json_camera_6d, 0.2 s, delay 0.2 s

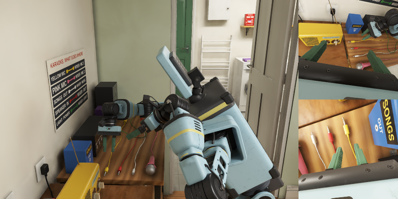R -207 257 1338, -3 100 -9, -99 -2 12, 32. L -48 118 1033, -70 46 55, 42 -36 83, 110. Base. Camera 725, -1 -96 -29
{"right": {"position": [-0.207, 0.257, 1.338], "rotation": [-0.120, -0.090, -0.989, -0.992, -0.019, 0.122], "gripper": 0.032}, "left": {"position": [-0.048, 0.118, 1.033], "rotation": [-0.579, -0.813, -0.058, 0.423, -0.360, 0.832], "gripper": 0.110}, "base": [0.000, 0.000, 0.000]}

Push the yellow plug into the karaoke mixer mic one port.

{"right": {"position": [-0.207, 0.273, 1.318], "rotation": [-0.062, -0.094, -0.994, -0.998, -0.004, 0.062], "gripper": 0.032}, "left": {"position": [-0.048, 0.118, 1.033], "rotation": [-0.579, -0.813, -0.058, 0.423, -0.360, 0.831], "gripper": 0.110}, "base": [0.000, 0.000, 0.000]}
